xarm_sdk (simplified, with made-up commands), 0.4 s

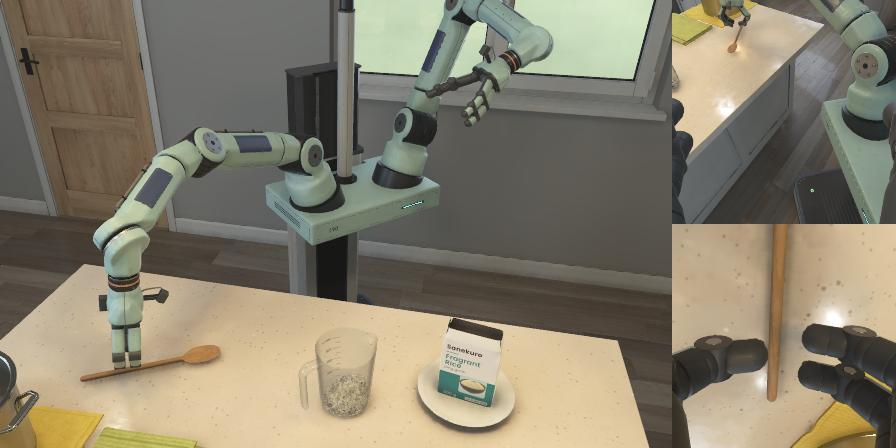R 459 -867 51, 2 -13 -99, 97 -25 6, 23, tips 0 -23 158, 15 22 160, -15 22 160. L 387 61 430, -17 -85 -50, -98 17 5, 152, tips 0 92 177, 15 -91 178, -15 -91 178. Camera 1475 -984 906, -73 46 -50, 53 85 0
right.set_servo_cartesian([459.3, -867.3, 50.5, 176.7, 7.0, 74.9])
right.set_gripper_position(126)
right.move_thumb(0.0, -23.2, 158.3)
right.move_index(15.2, 21.8, 159.8)
right.move_middle(-15.2, 21.9, 160.1)
left.set_servo_cartesian([386.7, 61.2, 430.1, 173.9, -60.1, -94.4])
left.set_gripper_position(850)
left.move_thumb(0.0, 92.1, 176.5)
left.move_index(15.2, -90.6, 178.0)
left.move_middle(-15.2, -90.6, 178.0)

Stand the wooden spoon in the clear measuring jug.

right.set_servo_cartesian([455.4, -873.4, 47.7, 176.5, 7.6, 74.9])
right.set_gripper_position(125)
right.move_thumb(0.0, -23.1, 158.0)
right.move_index(15.2, 22.0, 159.7)
right.move_middle(-15.2, 21.3, 160.4)
left.set_servo_cartesian([387.1, 61.3, 430.1, 173.9, -60.1, -94.4])
